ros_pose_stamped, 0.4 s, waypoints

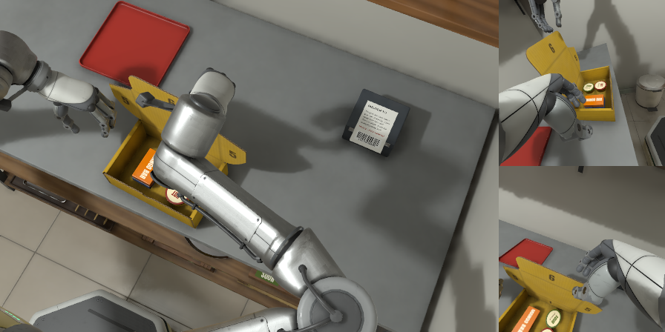R 610 -167 309, 2 31 -95, 100 -7 0, 32, tips 15 27 134, 25 74 136, 6 75 135, -11 75 131. L 527 70 153, -19 -16 -97, -40 92 -7, 50, tips 13 -18 134, 25 -84 136, 6 -84 135, -11 -84 131. Base. Camera 202 -469 1253, 33 16 -93, 42 -91 -1
right_pose: {position: {x: 0.6103, y: -0.1674, z: 0.3088}, orientation: {x: -0.723, y: -0.673, z: -0.114, w: 0.107}}
right_gripper: {position: 0.0317}
right_thumb: {thumb_x: 0.0147, thumb_y: 0.0267, thumb_z: 0.1339}
right_index: {index_x: 0.0252, index_y: 0.0745, index_z: 0.1355}
right_middle: {middle_x: 0.0062, middle_y: 0.0749, middle_z: 0.1353}
right_ring: {ring_x: -0.0110, ring_y: 0.0751, ring_z: 0.1313}
left_pose: {position: {x: 0.5273, y: 0.0696, z: 0.1530}, orientation: {x: 0.198, y: -0.972, z: 0.058, w: 0.110}}
left_gripper: {position: 0.0498}
left_thumb: {thumb_x: 0.0132, thumb_y: -0.0178, thumb_z: 0.1336}
left_index: {index_x: 0.0248, index_y: -0.0836, index_z: 0.1356}
left_middle: {middle_x: 0.0062, middle_y: -0.0842, middle_z: 0.1353}
left_ring: {ring_x: -0.0112, ring_y: -0.0845, ring_z: 0.1311}
base: {forward: 0.0000, left: 0.0000, turn_left: 0.000}

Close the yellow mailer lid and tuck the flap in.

right_pose: {position: {x: 0.6103, y: -0.1676, z: 0.3088}, orientation: {x: -0.723, y: -0.673, z: -0.114, w: 0.107}}
right_gripper: {position: 0.0319}
right_thumb: {thumb_x: 0.0144, thumb_y: 0.0265, thumb_z: 0.1339}
left_pose: {position: {x: 0.5356, y: 0.0929, z: 0.1616}, orientation: {x: 0.223, y: -0.955, z: 0.106, w: 0.162}}
left_gripper: {position: 0.0499}
left_thumb: {thumb_x: 0.0133, thumb_y: -0.0180, thumb_z: 0.1346}
left_index: {index_x: 0.0245, index_y: -0.0830, index_z: 0.1355}
left_middle: {middle_x: 0.0062, middle_y: -0.0845, middle_z: 0.1353}
left_ring: {ring_x: -0.0112, ring_y: -0.0844, ring_z: 0.1311}
base: {forward: -0.0001, left: -0.0001, turn_left: 0.000}
